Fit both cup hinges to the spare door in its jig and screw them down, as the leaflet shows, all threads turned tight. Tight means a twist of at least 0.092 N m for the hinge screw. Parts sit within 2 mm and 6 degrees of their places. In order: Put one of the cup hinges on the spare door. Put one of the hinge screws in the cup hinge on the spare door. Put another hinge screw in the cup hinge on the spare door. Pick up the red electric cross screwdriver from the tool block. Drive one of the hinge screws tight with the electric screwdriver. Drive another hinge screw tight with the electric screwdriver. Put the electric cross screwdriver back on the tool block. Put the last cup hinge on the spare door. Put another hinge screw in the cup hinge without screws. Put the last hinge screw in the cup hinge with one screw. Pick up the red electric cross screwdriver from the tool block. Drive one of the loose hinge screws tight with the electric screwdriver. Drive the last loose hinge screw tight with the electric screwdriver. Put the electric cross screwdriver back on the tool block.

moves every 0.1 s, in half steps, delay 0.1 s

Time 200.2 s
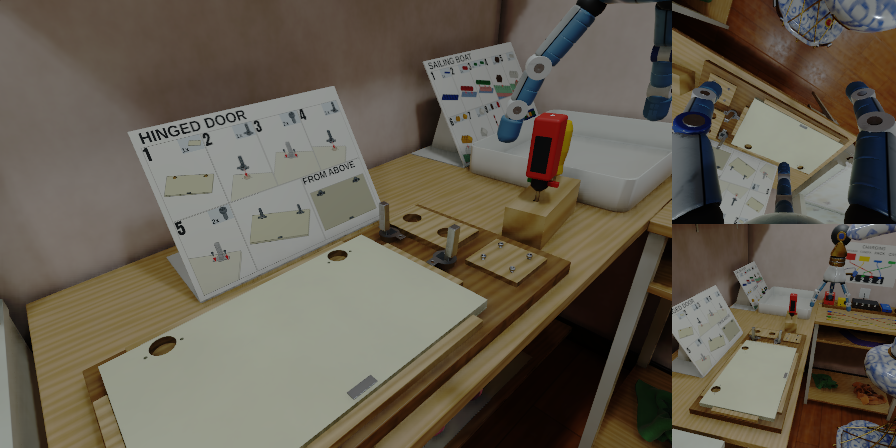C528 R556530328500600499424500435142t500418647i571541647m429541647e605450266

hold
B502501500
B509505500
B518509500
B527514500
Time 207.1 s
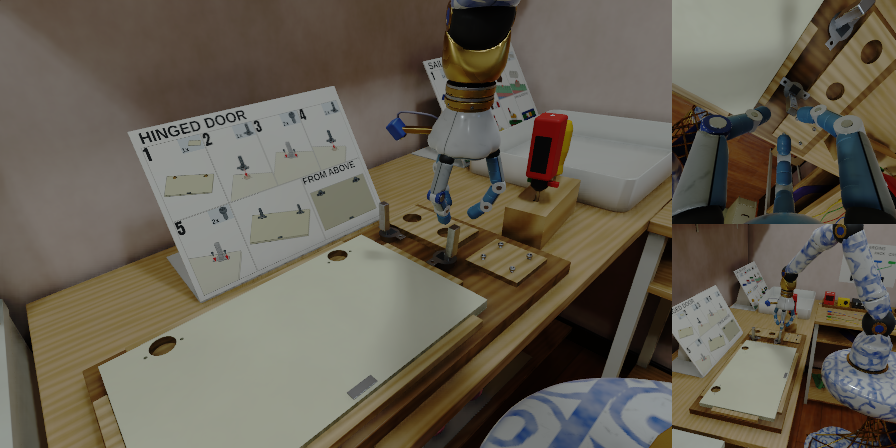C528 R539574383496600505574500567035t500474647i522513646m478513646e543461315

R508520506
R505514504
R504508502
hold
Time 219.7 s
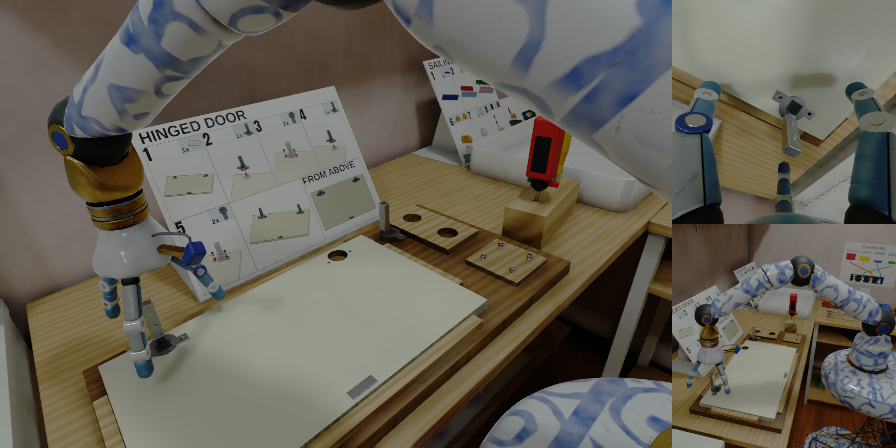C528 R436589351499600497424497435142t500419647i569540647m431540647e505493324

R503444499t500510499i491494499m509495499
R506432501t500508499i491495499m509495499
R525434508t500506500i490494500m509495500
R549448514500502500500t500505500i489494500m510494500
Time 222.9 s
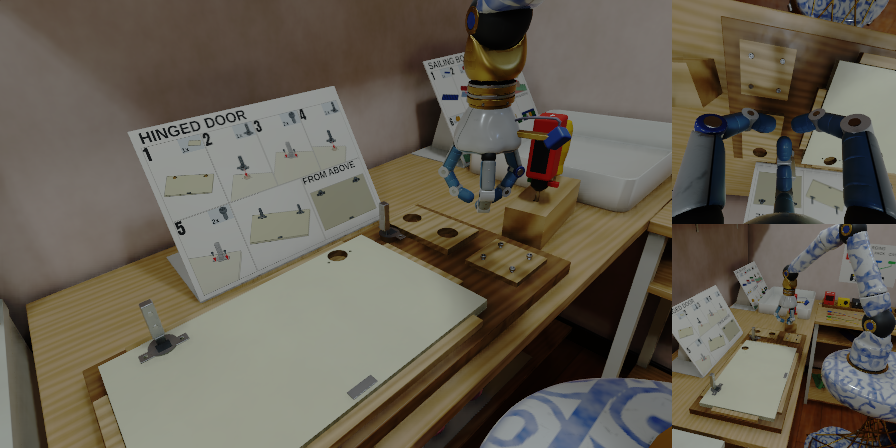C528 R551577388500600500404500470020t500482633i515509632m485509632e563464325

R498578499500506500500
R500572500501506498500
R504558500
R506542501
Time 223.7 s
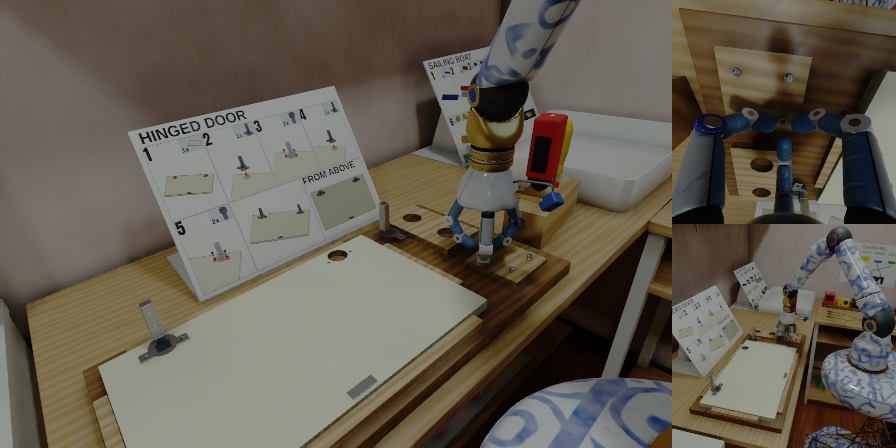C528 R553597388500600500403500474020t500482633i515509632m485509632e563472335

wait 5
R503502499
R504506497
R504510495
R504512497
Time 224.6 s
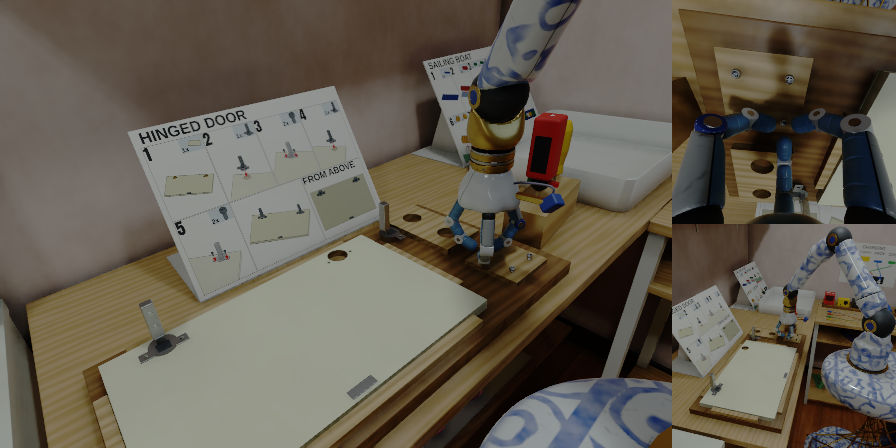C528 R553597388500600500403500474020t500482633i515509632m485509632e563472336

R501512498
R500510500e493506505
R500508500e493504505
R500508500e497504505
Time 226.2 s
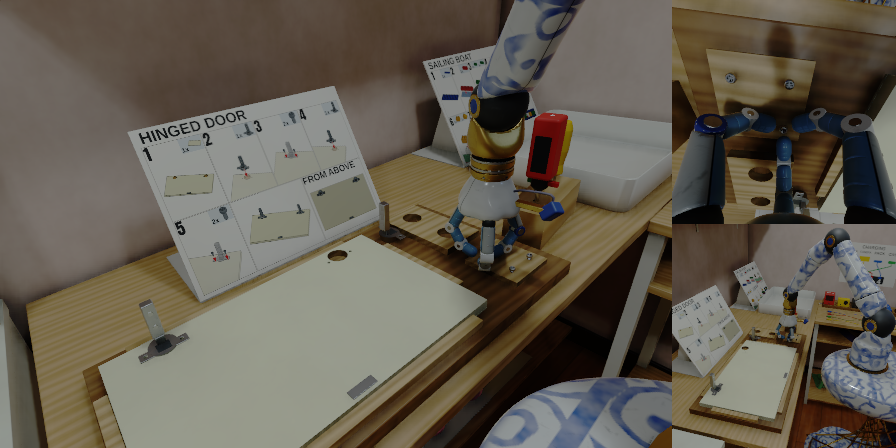C528 R553600388500600500403500474020t500482633i516509633m484509633e562473337

Rt500505500m505497500
Rt500505500i496498500m505497500
Rt500504500i496498500m505497500
Rt500504500i496497500m505497500
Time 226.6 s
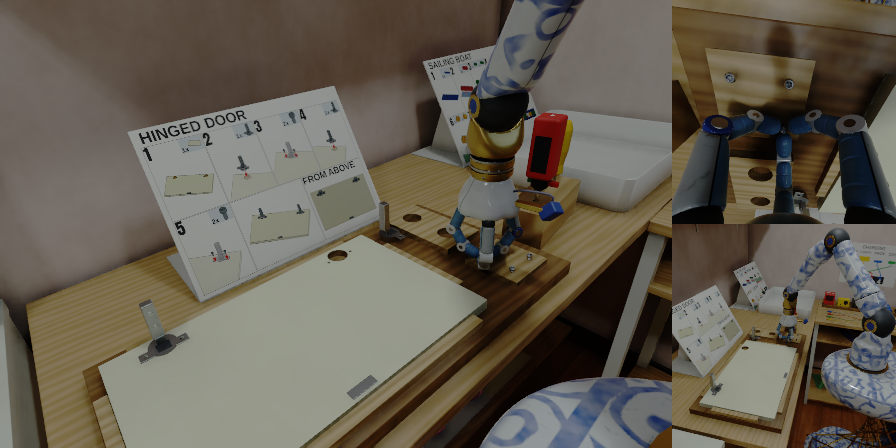C528 R553600388500600500403500474009t500487633i512507633m489506633e562473337

Rt500504500i496497500m505497500
R500502500t500501499i499499499m502499499
R500502500t500501498i498499497m502499497
hold
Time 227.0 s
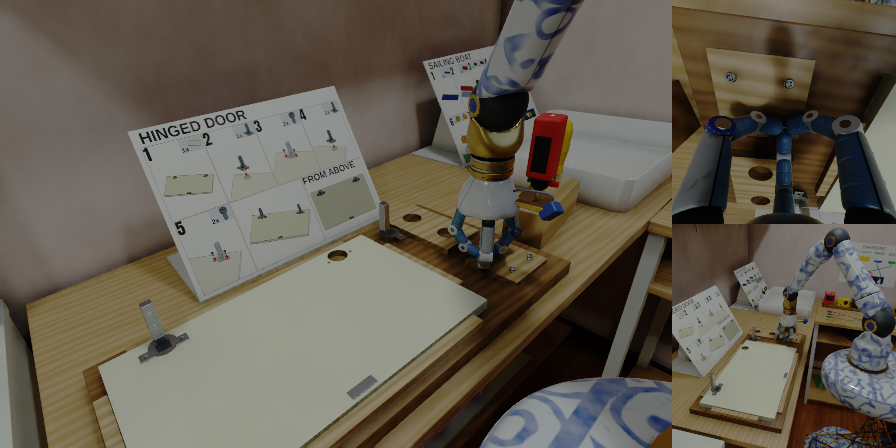C528 R553600388500600500403500474005t500489633i510506633m492505633e562473337

Ri498499498m501499498
Ri498499499
hold
hold
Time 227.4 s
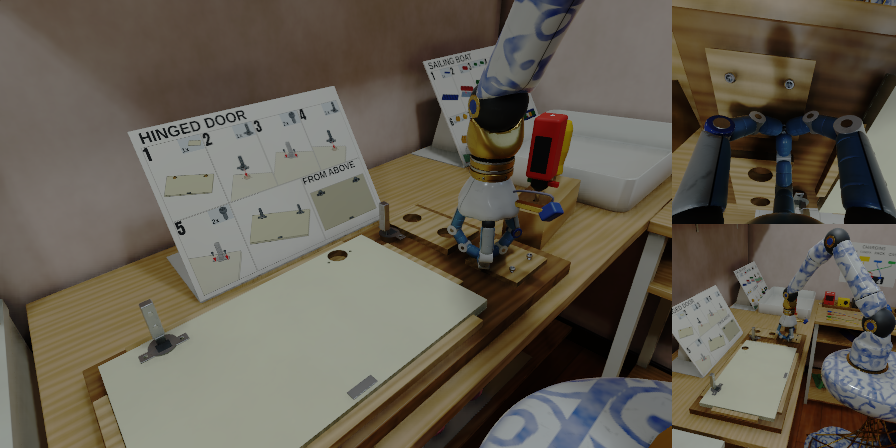C528 R553600388500600500403500474006t500489632i510506632m491505632e562473337

R500492500
R500482500
R496466498
R491456496
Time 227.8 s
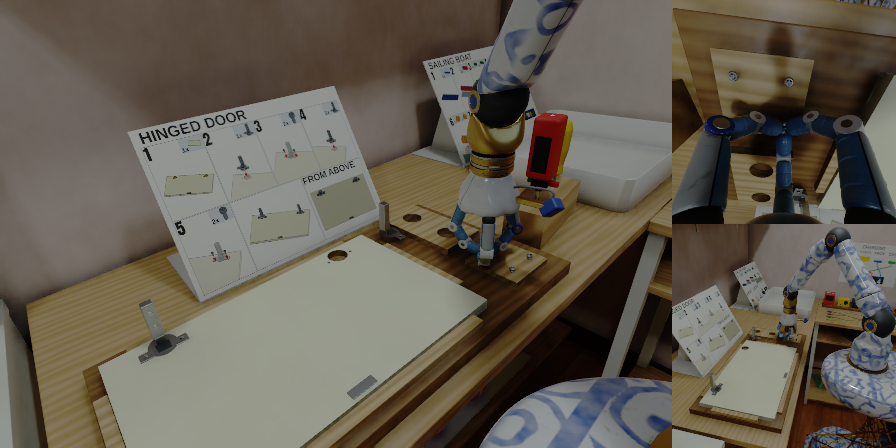C528 R553596388500600500403500474006t500489632i510506632m491505632e562471335

R466456484
R439464469
R420476459
R411490453
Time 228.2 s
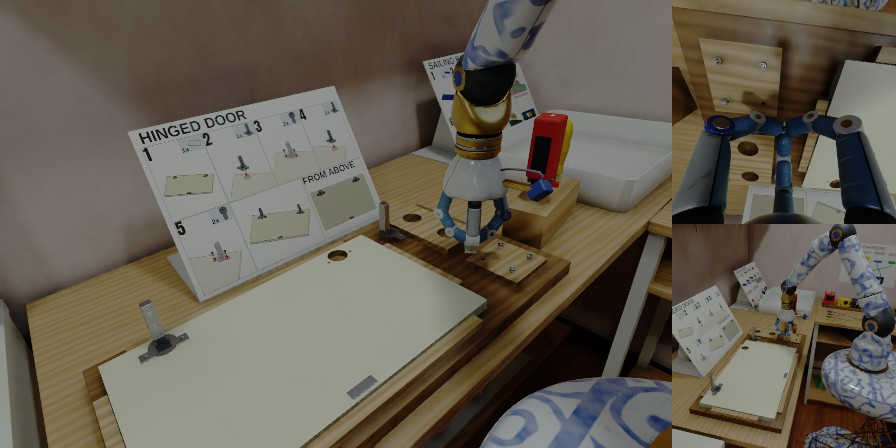C528 R544589383500600501403500474006t500489632i510506632m491505632e559467330

R405496453499500502500
R403498452
R403498452
R405498453
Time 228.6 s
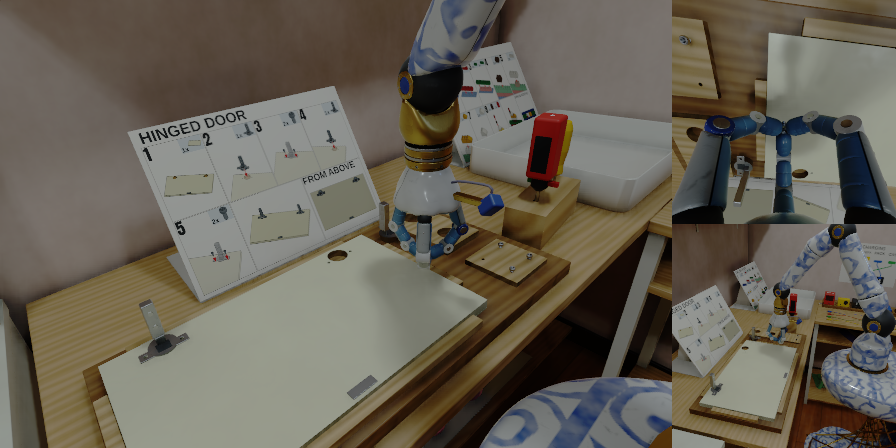C528 R525588372500600500403500474006t500489632i510506632m491505632e550464325

R406498451
R404498450
R404498450
R403498452
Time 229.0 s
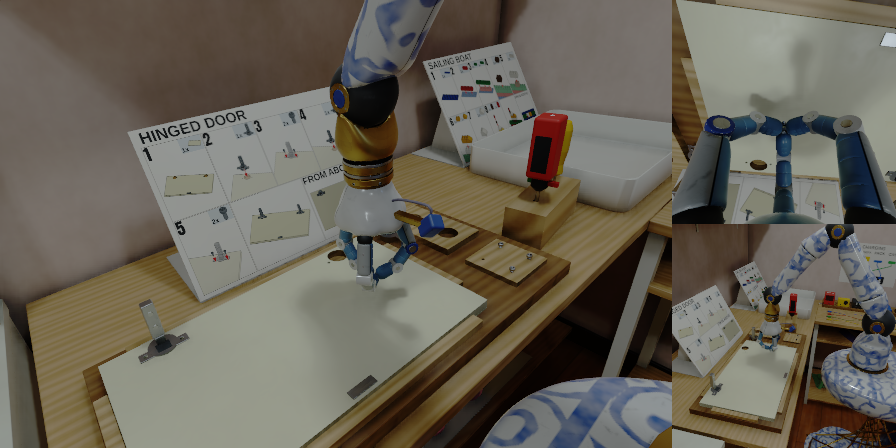C528 R505588362500600500403500474006t500489632i510506632m491505632e541464320

R405498453
R405498453
R404498450
R404498450
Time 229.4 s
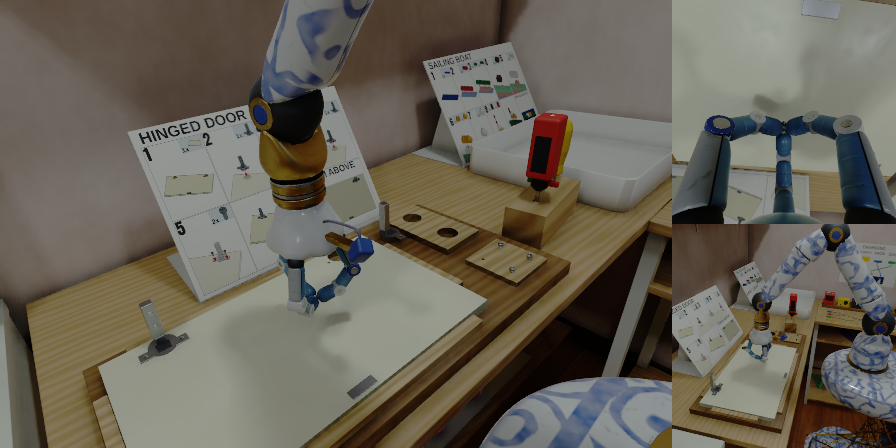C528 R485588351501600500403501474006t500489632i510506632m491505632e531466317

R406496451
R405498453
R405498453
R404498454
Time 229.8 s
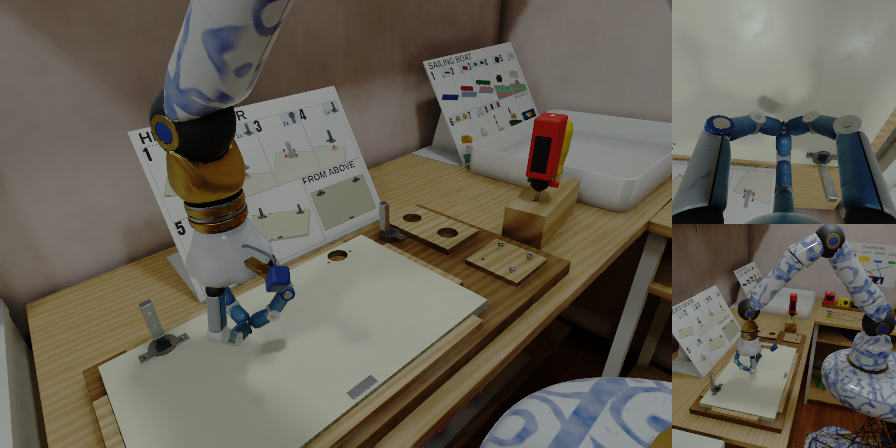C528 R463587339501600500403501474006t500489632i510506632m491505632e518471312

R402502464
R398506478
R405510504
R419512526
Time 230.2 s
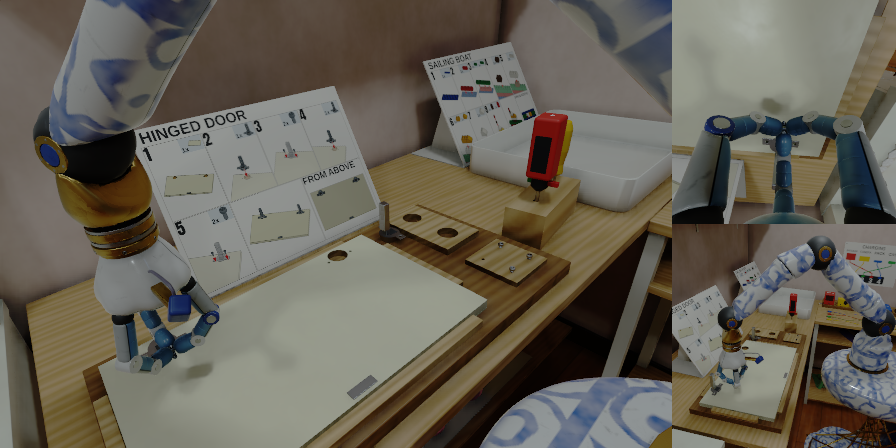C528 R445588334501600500403501474006t500489632i510506632m491505632e509477311

R441512540
R462510542
R480506533
R490502522
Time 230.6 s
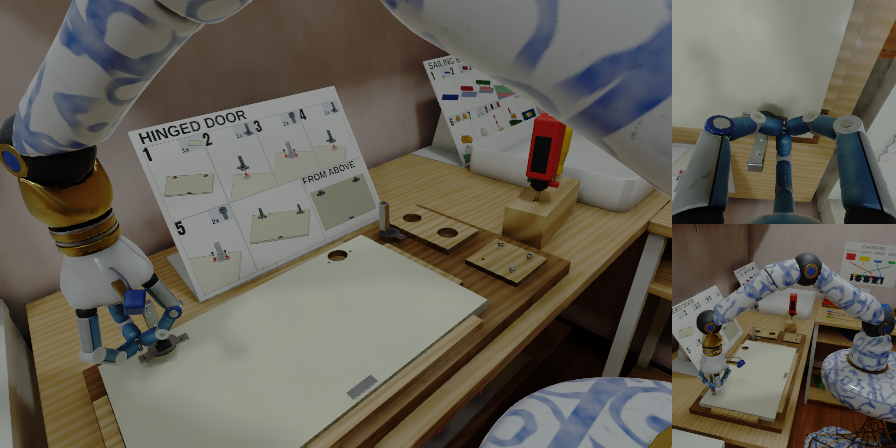C528 R434590341501600500403501474006t500489632i510506632m491505632e501489314

R495500511
R498500504
hold
hold
hold
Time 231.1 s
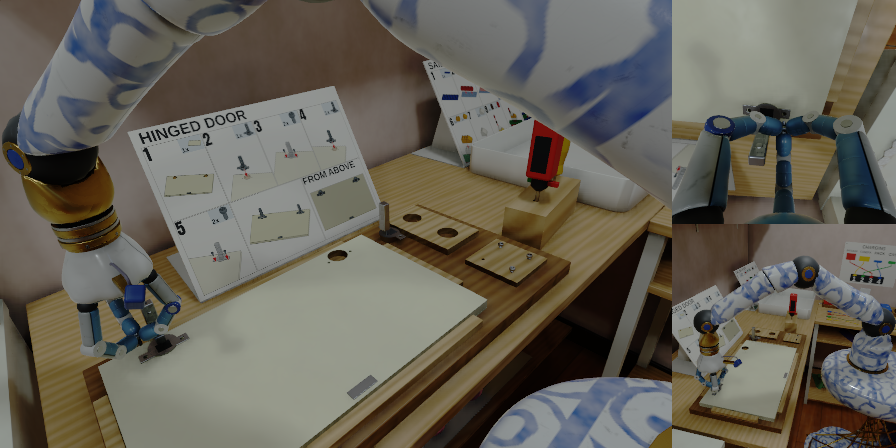C528 R433590343500600500403500474006t500489632i510506632m491505632e500491315

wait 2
R500502500
R500506500
R500510500
R500512500
R500512500
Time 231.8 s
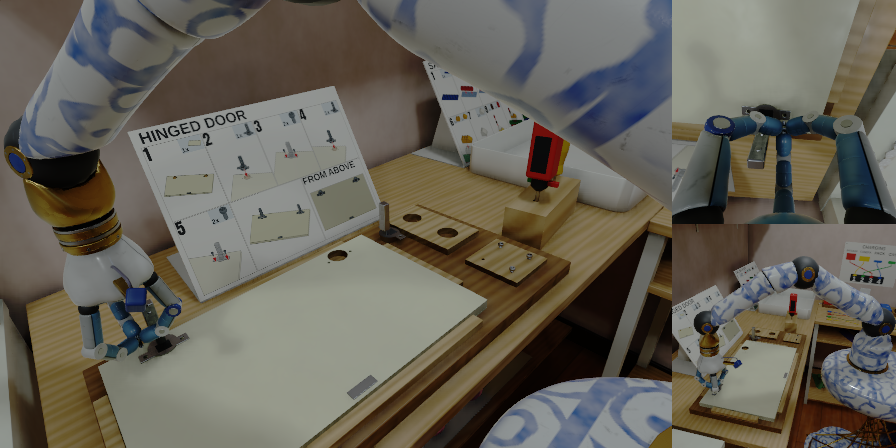C528 R433591343500600500403500474006t500489632i510506632m491505632e500492316

R500512500
R501512498
R500510500
R499508502
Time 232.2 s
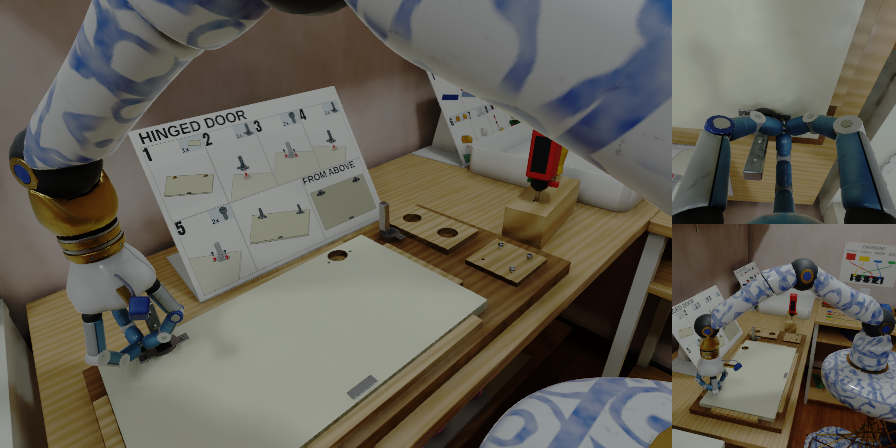C528 R432594343500600500403500474006t500489632i510506632m491505632e499493316

hold
R499502502
R499502502
R500504500
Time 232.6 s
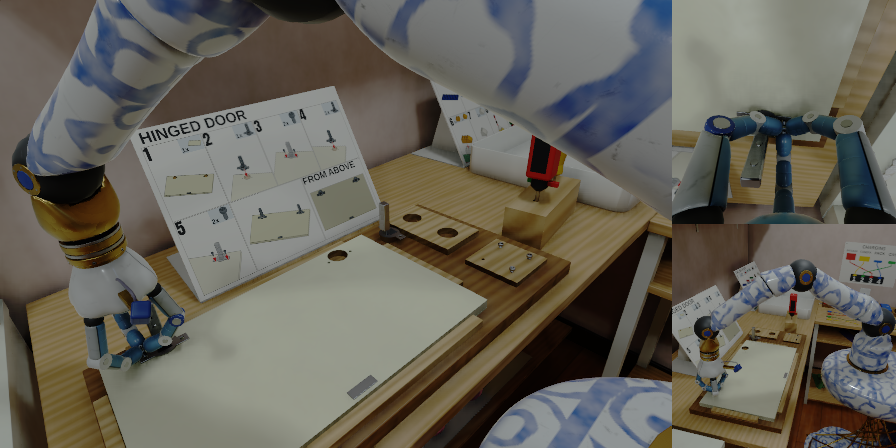C528 R432595343500600500403500474006t500489632i510506632m491505632e499494316

R500504500m502500500
R500504500
hold
hold
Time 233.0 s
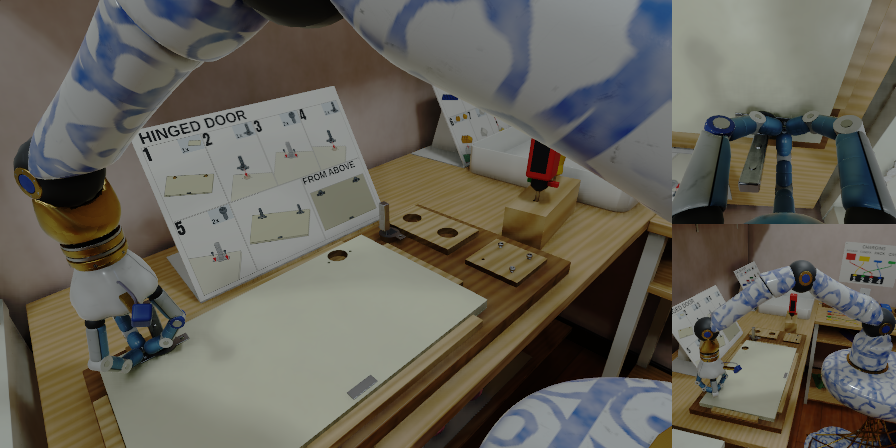C528 R432596343500600500403500474006t500489632i510506632m491505632e499495316

Rm501499499
Rt500501500i499500500m501500500
Rt500499500i501500500m499500500
Ri501501500m499501500
Rt500498500i502501500m498501500
Rt500497500i502502500m497502500
Rt500495500i505503500m494503500
Rt500495500i504502500
Rm496502500
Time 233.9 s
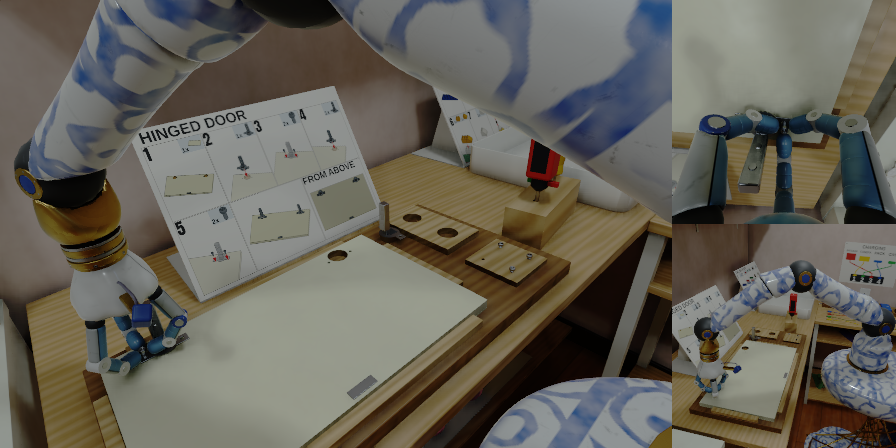C528 R432596343500600500403500474015t500484632i514508632m487508632e499495316

hold
R501498498
R506484492
R514468480
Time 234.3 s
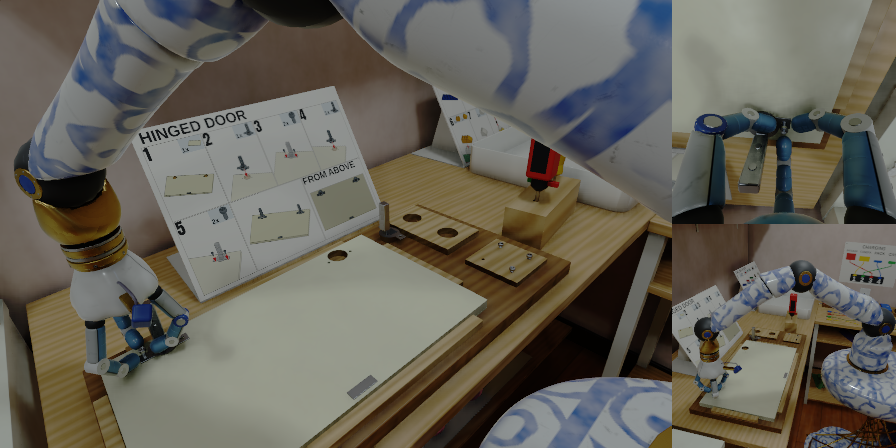C528 R432596343500600500403500474020t500482632i516509632m484509633e499495316

R534464461
R559474446
R586482459
R604486486498502499500
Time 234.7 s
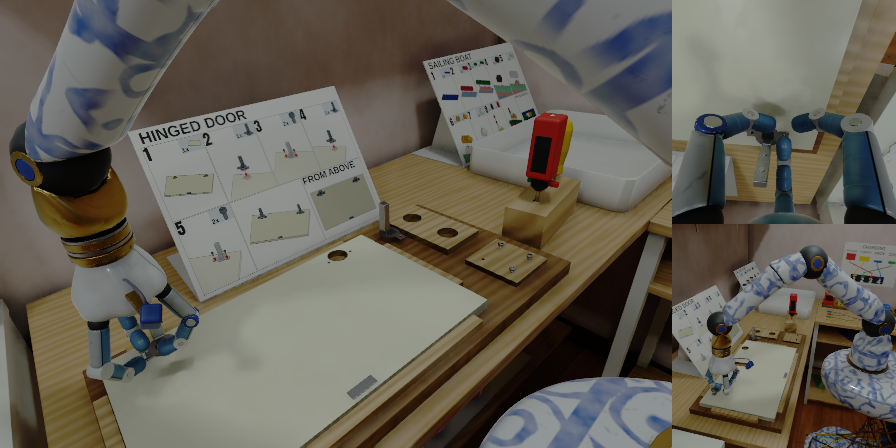C528 R441590335500600501403500474020t500482632i516509632m484509633e504484312

R611490513498506499500
R610496530498506499500
R610500539499506497500
R609502541499506497500
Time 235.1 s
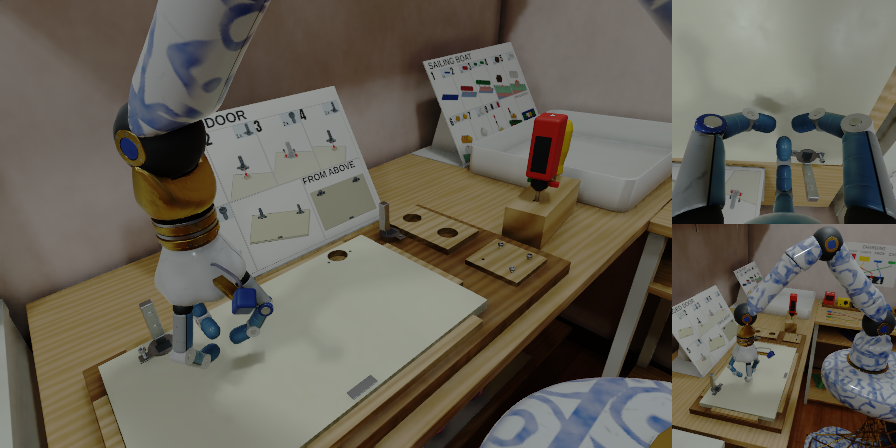C528 R464588338499600500403499477020t500482632i516509632m484509633e517471312

R609502541499506497500
R609502541499506497500
R606500542
R606500542500504500500
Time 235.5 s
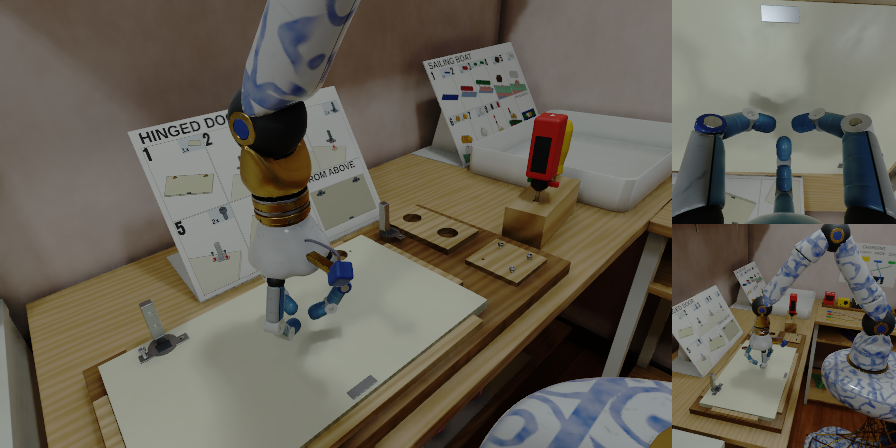C528 R489589348499600500402499481020t500482632i516509632m484509633e532465315

R606502542500506500500
R607502540501506498500
R607502540499506497500
R606500542499506497500
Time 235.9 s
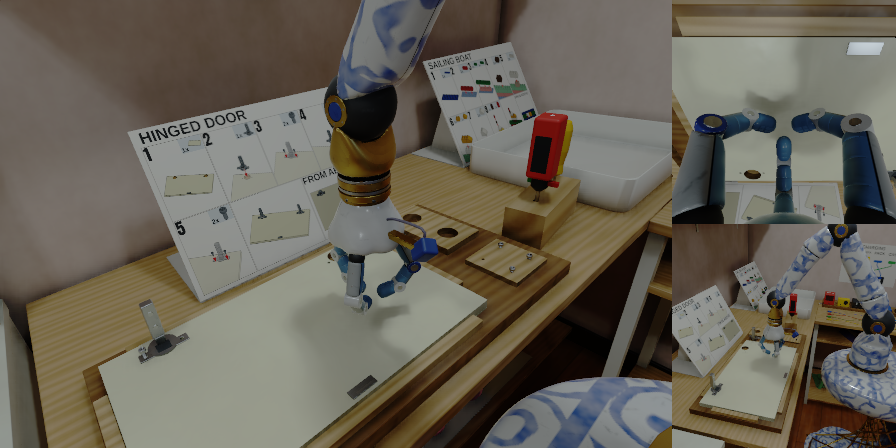C528 R508589356499600500401499485020t500482632i516509632m484509633e540463317

R606502542501506498500
R606502542501506498500e540498510
R607500540501506498500
R607500540501506498500
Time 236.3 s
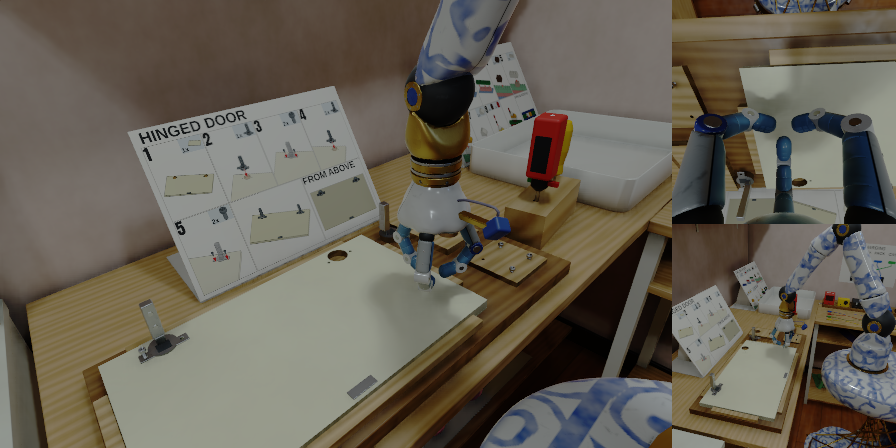C528 R533590367499600500401499490020t500482632i516509632m484509633e552462321

R607502540
R605502541498506499500
R591508537
R572516530501504498500
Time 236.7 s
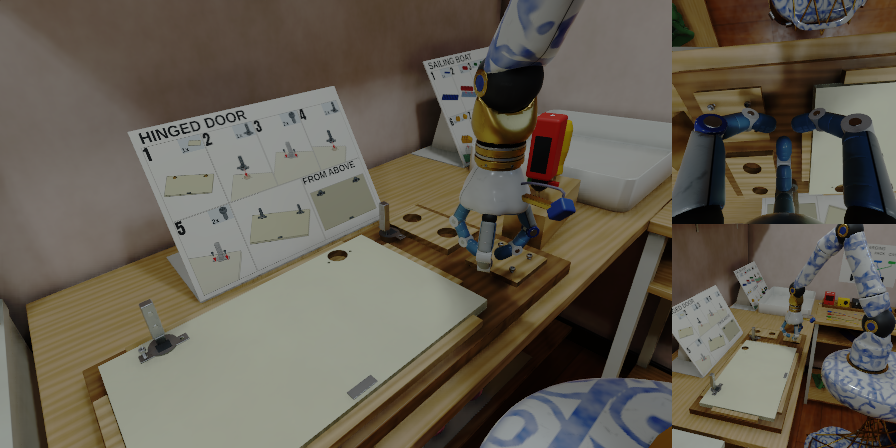C528 R552590374499600499400499493020t500482632i516509632m484509633e560463324

R547530518
R524542509
R510538503
R504522500
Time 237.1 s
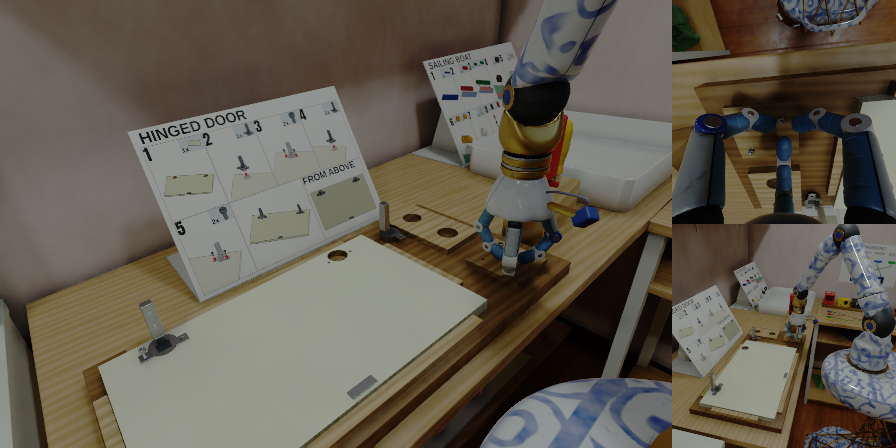C528 R560597378500600499400500494020t500482632i516509632m484509633e565467330

R503508499
hold
R500502500
hold
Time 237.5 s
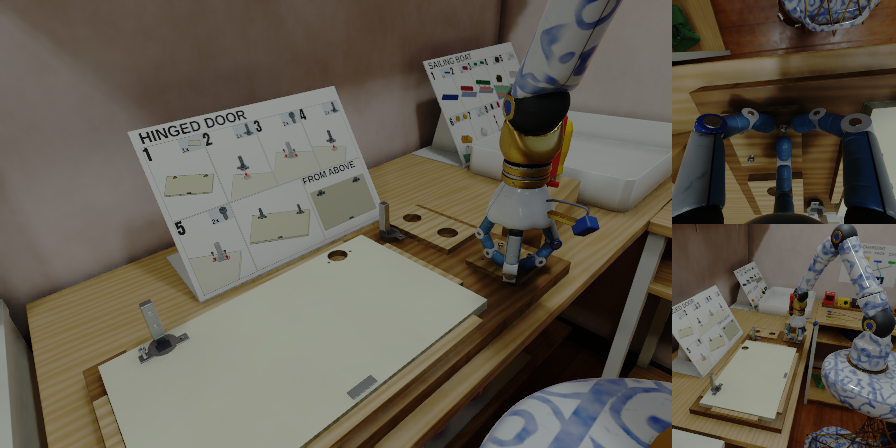C528 R561599378500600500400500494020t500482632i516509632m484509633e565469332

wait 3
R500500500
R500502500
R500504500
R500504500
hold
